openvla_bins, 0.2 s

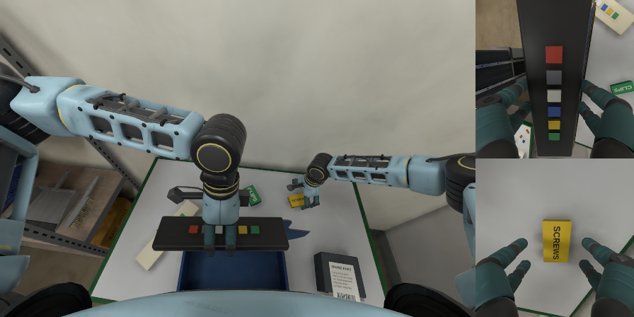R 267 156 739, 2 59 81, -23 -78 58, 75, tips 19 -45 131, 19 45 131, -19 45 131, -19 -45 131. L -34 154 383, -5 79 61, -2 -61 79, 66, tips 19 40 131, 19 -42 131, -19 -41 131, -19 41 131. Base. Head 0 53. Camera 747, 0 -60 -80

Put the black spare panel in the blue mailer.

128 128 129 127 128 129 171 128 128 128 128 128 128 128 128 128 128 128 128 131 166 146 136 131 131 116 128 128 128 128 128 128 128 128 128 128 128 128 128 128 128 128 128
